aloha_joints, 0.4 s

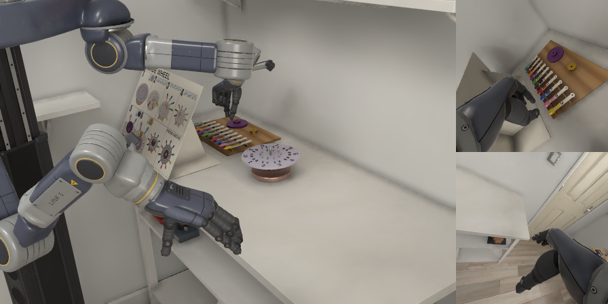R joints 2 42 -10 87 31 -92 -19, 568 -68 1009, 1 13 -99, 77 63 9, 96, tips 15 -12 123, 21 106 124, 4 106 125, -13 107 122, -28 104 102. L joints 30 83 101 84 64 58 -132, 101 633 934, -3 -15 -99, 90 -44 4, 5, tips 15 -33 124, 15 -61 125, 6 -44 74, -10 -40 66, -21 -39 60. Torso joints 619. Base. Camera 1067 -600 1496, -57 71 -41, 80 60 -7
[0.530, 1.449, 1.769, 1.469, 1.115, 1.006, -2.309, 0.05, 0.015, -0.033, 0.124, 0.015, -0.061, 0.125, 0.006, -0.044, 0.074, -0.010, -0.040, 0.066, -0.021, -0.039, 0.060, 0.038, 0.734, -0.166, 1.517, 0.546, -1.598, -0.340, 1.00, 0.015, -0.012, 0.123, 0.021, 0.106, 0.124, 0.004, 0.106, 0.125, -0.013, 0.107, 0.122, -0.028, 0.104, 0.102, 0.619, 0.000, 0.000, 0.000]

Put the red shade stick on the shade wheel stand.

[0.781, 1.328, 1.782, 1.262, 1.123, 0.944, -2.263, 0.06, 0.015, -0.032, 0.125, 0.015, -0.062, 0.125, 0.006, -0.044, 0.075, -0.010, -0.040, 0.067, -0.021, -0.039, 0.060, 0.038, 0.735, -0.166, 1.515, 0.546, -1.598, -0.341, 1.00, 0.015, -0.012, 0.123, 0.021, 0.106, 0.124, 0.004, 0.106, 0.125, -0.013, 0.107, 0.122, -0.028, 0.104, 0.102, 0.619, 0.000, 0.000, -0.001]
